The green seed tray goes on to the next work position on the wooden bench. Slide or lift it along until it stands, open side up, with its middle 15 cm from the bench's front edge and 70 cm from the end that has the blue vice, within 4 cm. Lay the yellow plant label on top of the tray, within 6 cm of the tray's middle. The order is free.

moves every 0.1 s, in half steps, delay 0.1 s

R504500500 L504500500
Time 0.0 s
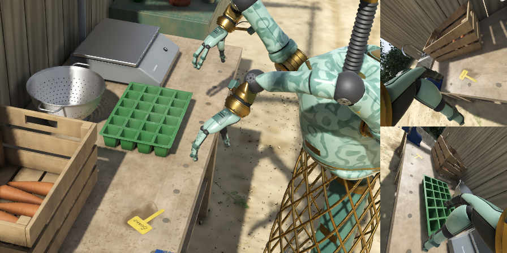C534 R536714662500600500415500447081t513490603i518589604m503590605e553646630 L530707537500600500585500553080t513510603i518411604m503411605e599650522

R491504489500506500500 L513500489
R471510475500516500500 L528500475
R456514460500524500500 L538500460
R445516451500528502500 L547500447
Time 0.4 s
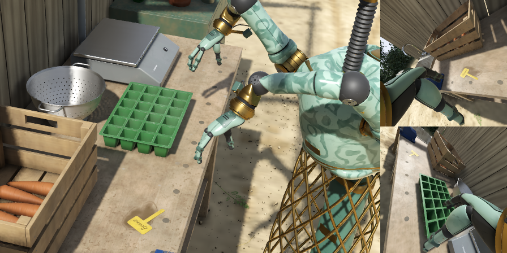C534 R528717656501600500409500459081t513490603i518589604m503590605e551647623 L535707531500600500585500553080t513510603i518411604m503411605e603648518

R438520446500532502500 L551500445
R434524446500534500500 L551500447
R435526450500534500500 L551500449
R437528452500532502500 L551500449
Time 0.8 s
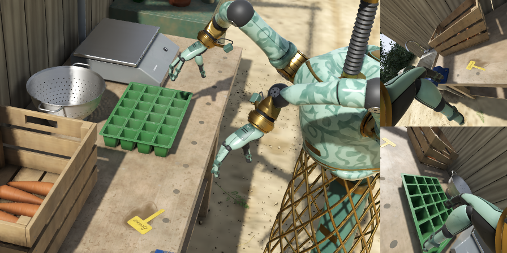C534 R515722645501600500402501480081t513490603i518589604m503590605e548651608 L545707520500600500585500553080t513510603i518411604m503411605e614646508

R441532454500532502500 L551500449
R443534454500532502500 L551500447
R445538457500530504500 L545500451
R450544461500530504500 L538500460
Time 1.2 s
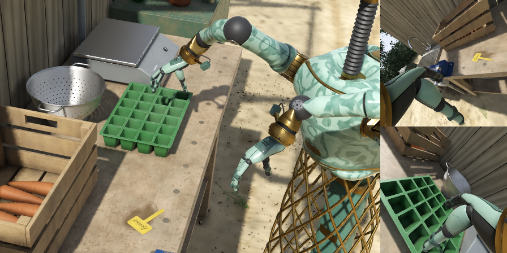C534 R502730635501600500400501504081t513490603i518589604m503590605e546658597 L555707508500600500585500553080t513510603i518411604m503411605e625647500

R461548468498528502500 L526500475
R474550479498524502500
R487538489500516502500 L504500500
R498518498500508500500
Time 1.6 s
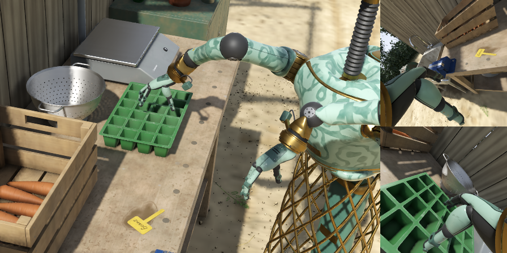C534 R495740630500600500402500522081t513490603i518589604m503590605e544665592 L557707505500600500585500553080t513510603i518411604m503411605e629647498

R502502502
hold
hold
hold
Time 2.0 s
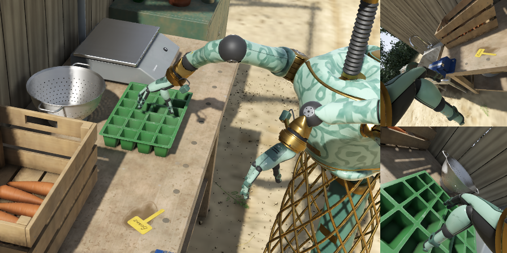C534 R495740630500600500403500522081t513490603i518589604m503590605e544666592 L558707505500600500585500553080t513510603i518411604m503411605e629647498

hold
R506498497 L506500499
L506500499
hold
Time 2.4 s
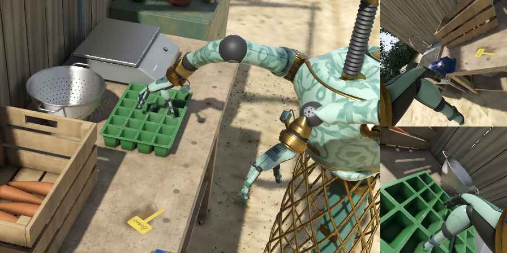C534 R495740630500600500403500522081t513490603i518589604m503590605e544665592 L558707505500600500585500553080t513510603i518411604m503411605e629647498

hold
R502526502t500504501i500495501m500495500
R500550502
R502554502t500504501i500494501m500495500
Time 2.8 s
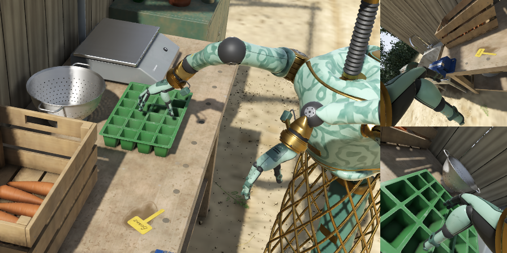C534 R495746630500600500403500522080t513493604i518585605m503586605e542670592 L558707505500600500585500553080t513510603i518411604m503411605e629647498

R502544502t500506500i500495500m500495500
R504526500t500506500i500495500m500495500
Ri500496500m500495500
Rt500505500i500496500m500495500
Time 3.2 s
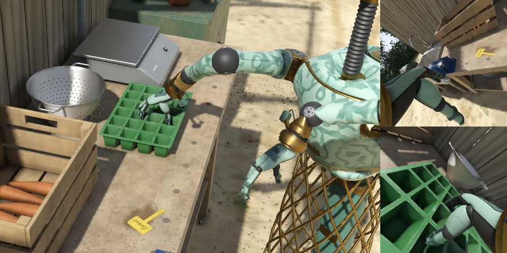C534 R495752630500600500403500522067t513499604i518578605m504580605e540675592 L558707505500600500585500553080t513510603i518411604m503411605e629647498

Rt500505500i500496500m500495500
Rt500506500i500496500m500495500
Rt500505500i500496500m500495500
Rt500505500i500496500m500495500
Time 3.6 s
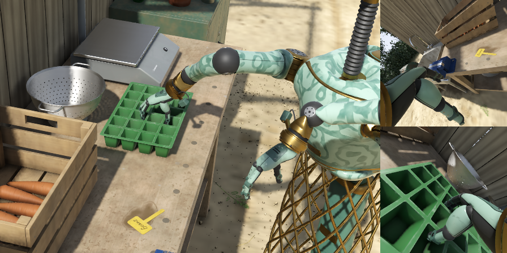C534 R495752630500600500403500522057t513504604i518574605m504574605e541675592 L558707505500600500585500553080t513510603i518411604m503411605e629647498

Rt500502500i500499500m500499500
Rt500506500i500498500m500499500
R506498497t500511500i500495500m500498500
R513498487t500513500i500493500m500497500e508506481
R523500471t500511500m500496500
R533500450t501512499i500492500m500495499
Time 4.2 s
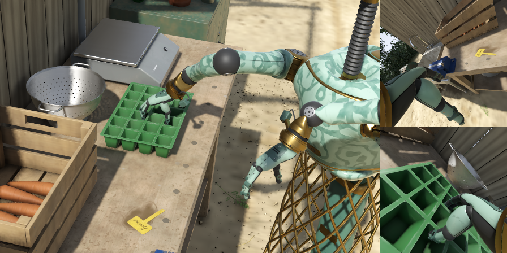C534 R496752628500600500403500522056t513506605i518574605m504575605e542675588 L558707505500600500585500553080t513510603i518411604m503411605e629647498

R539498434
R536500422e543480453
R528500417e541468468
R516498418e534466480
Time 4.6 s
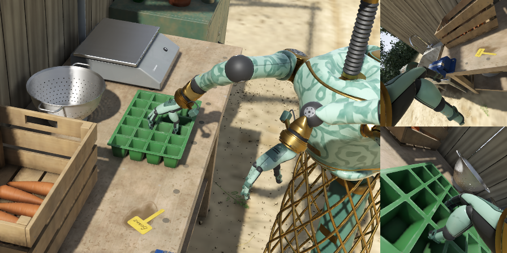C534 R503752613500600500403500522055t513506604i518574605m504574605e552671578 L558707505500600500585500553080t513510603i518411604m503411605e629648498

R506500423e527472487
R500500438e516480494
R496500458e506490499 L502500502
R498500480e498496504
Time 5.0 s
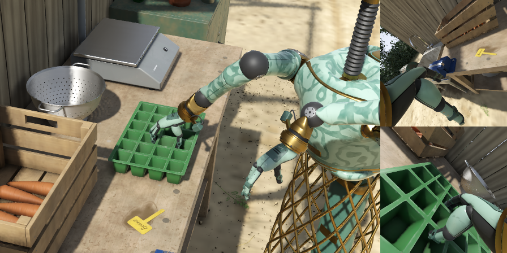C534 R504752598500600500403500522055t513506604i518574605m504574605e557667575 L558707505500600500585500553080t513510603i518411604m503411605e629647498

Re496498504
hold
hold
R502500502
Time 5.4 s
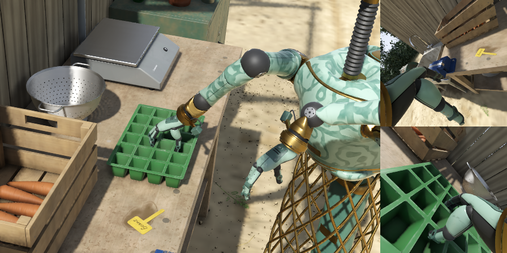C534 R504752596500600500403500522055t513506604i518574605m504574605e557666576 L558707505500600500585500553080t513510603i518411604m503411605e629647498

hold
R500500502
R500500504
hold
hold
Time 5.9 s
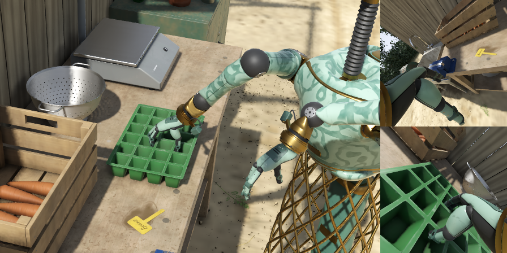C534 R503752596500600500403500522055t513506604i518574605m504574605e556666576 L558707505500600500585500553080t513510603i518411604m503411605e629647498

hold
Re493498507
Re488490517
Re484486524
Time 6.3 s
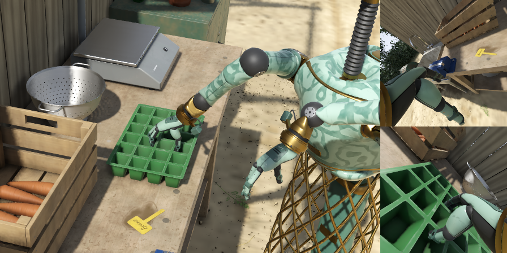C534 R503752596500600500403500522055t513506604i518574605m504574605e555665577 L558707505500600500585500553080t513510603i518411604m503411605e629647498

Re483486526
Re483486526
Re485490526
Re485492526
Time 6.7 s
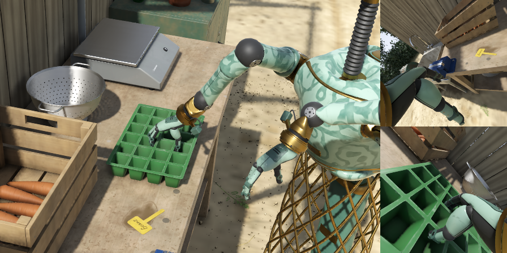C534 R503752596500600500403500522055t513506604i518574605m504574605e552661583 L558707505500600500585500553080t513510603i518411604m503411605e629648498

Re485492526
Re483492528
Re483494530
Re483496532
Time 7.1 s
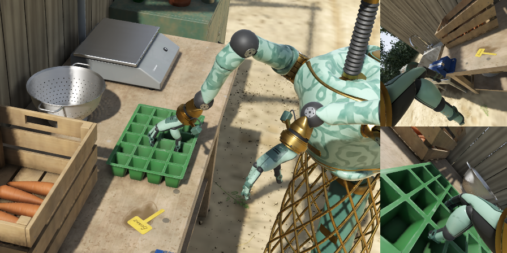C534 R503752596500600500403500522055t513506604i518574605m504574605e549659590 L558707505500600500585500553080t513510603i518411604m503411605e629647498

Re482496538
R502500502e480498542
Re479502548
Re478506557
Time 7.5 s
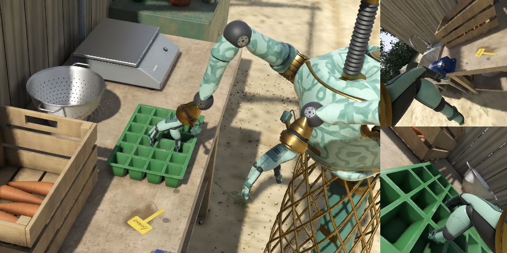C534 R503752596500600500403500523055t513506604i518574605m504574605e545657600 L558707505500600500585500553080t513510603i518411604m503411605e629647498

Re476510563
Rt500509500i500494500m500496500e478516565
Rt500503500i500498500m500499500
R504498502t500499500i500501500m500501500e495506513
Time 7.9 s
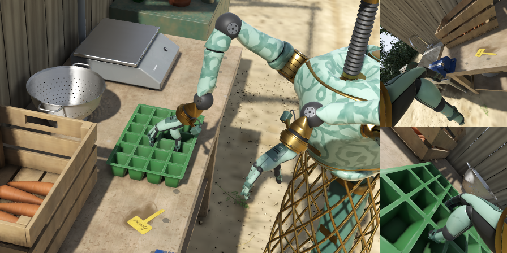C534 R503752597500600500403500522057t513505604i518574605m504574605e541659613 L558707505500600500585500553080t513510603i518411604m503411605e629648498

R504496500t500498500i500502500m500502500
R504494498t500497500i500503500m500503500
R503476494t500496500i500504500m500504500
R505456487500498502500t500489500i500511500m500511500
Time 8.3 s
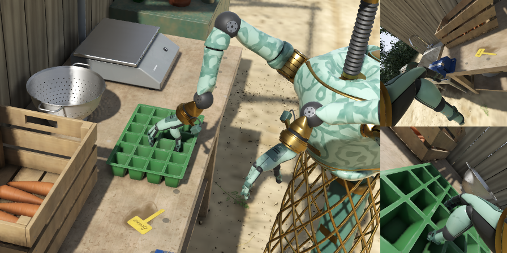C534 R503748595500600500402500522065t513501604i518579605m504578605e542657613 L558707505500600500585500553080t513510603i518411604m503411605e629647498

R510448463500492502500t500487499m500512500
R511448435500484500500i500508499
R513460414500474500500
R515478406500468500500
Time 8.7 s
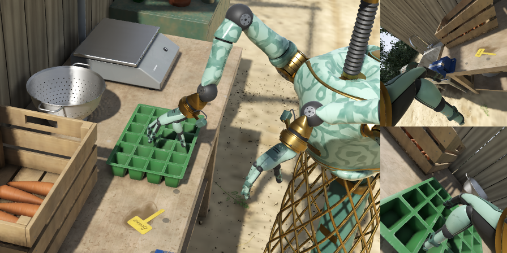C534 R505739583500600500401500511081t513490603i518588605m503589605e549650606 L558707505500600500585500553080t513510603i518411604m503411605e629647498

R514490404500464500500
R512496404500462500500
R512500404500462500500
R515502406498462500500
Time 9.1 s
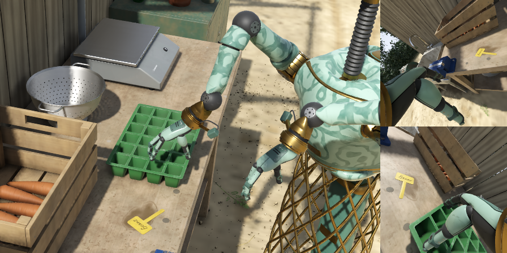C534 R507738558500600501402500479081t513489603i518589604m503589605e551652595 L558707504500600500585500553080t513510603i518411604m503411605e629647498

R515510406498462500500
R513520408498464500500
R512538418498464500500
R509556433498464500500
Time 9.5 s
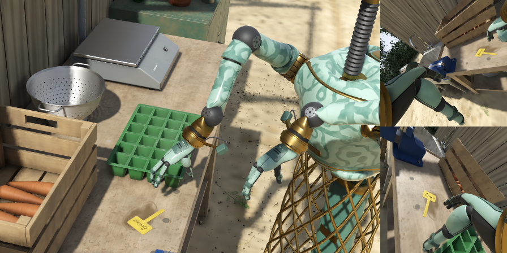C534 R510742541500600501410500456081t513489603i518589604m503589605e550660587 L558707504500600500585500553080t513510603i518411604m503411605e629647498

R506560457498476500500
R502554484
R502534500
hold
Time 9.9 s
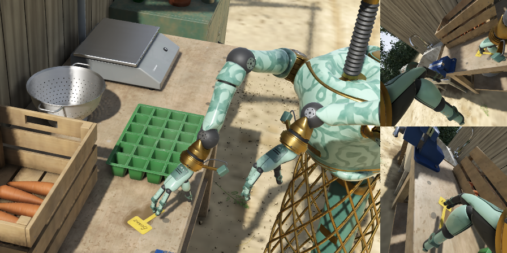C534 R510753534500600500415500447081t513489603i518589604m503589605e548670582 L558707504500600500585500553080t513510603i518411604m503411605e629647498

hold
hold
R503502506
hold
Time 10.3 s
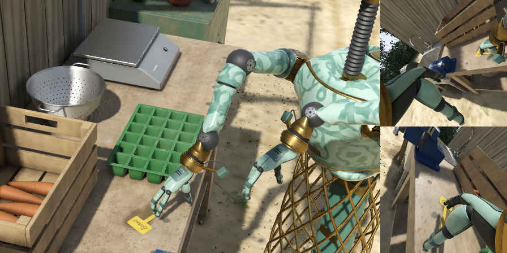C534 R510753534500600500415500447081t513489603i518589604m503589605e548670582 L558707504500600500585500553080t513510603i518411604m503411605e629647498

Rt503502501i500502499
Rt524515502i501510496m500506499
Rt545541493i502518490m500519495
Rt546565477i504526481m500531487
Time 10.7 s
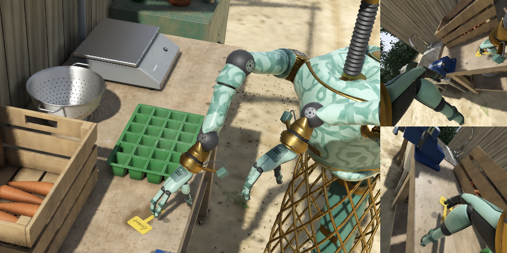C534 R510753534500600500415500447081t537503605i519598600m503597604e548670582 L558707504500600500585500553080t513510603i518411604m503411605e629647498

Rt520576462i503519485m500530484
Rt492561465m500517489
Rt482536479i501506494m500508493
Rt486516491i501504495m500505495
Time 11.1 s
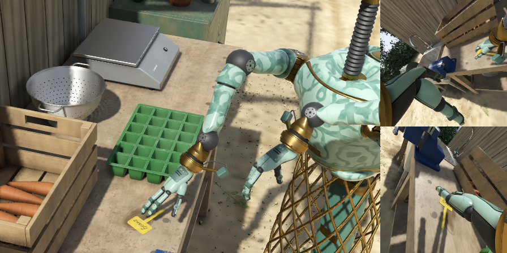C534 R510753534500600500415500447028t555581566i522617585m503625589e548670582 L558707504500600500585500553080t513510603i518411604m503411605e629647498

Rt492506497
R505508506t495503499
R503524508
R501538510
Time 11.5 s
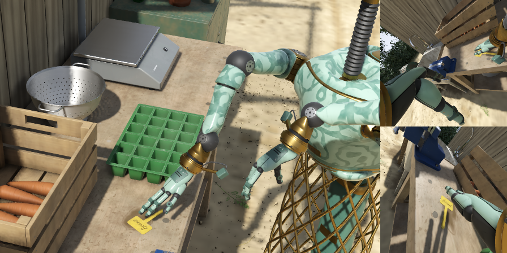C534 R510755534500600500415500447025t547587563i523620581m503629585e548672582 L558707504500600500585500553080t513510603i518411604m503411605e629647498

R501544510
R503538508t501500500
R503528506
R507518509
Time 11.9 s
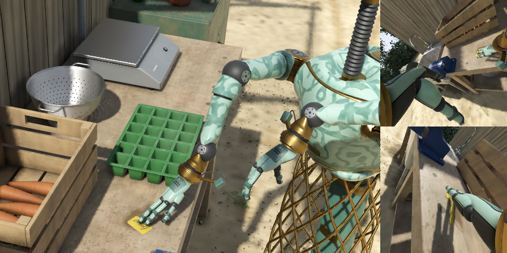C534 R509764534500600500415500447025t548587563i523620581m503629585e546679581 L558707504500600500585500553080t513510603i518411604m503411605e629647498

R514508517
R523502524t499501500
R530500533
R532500537
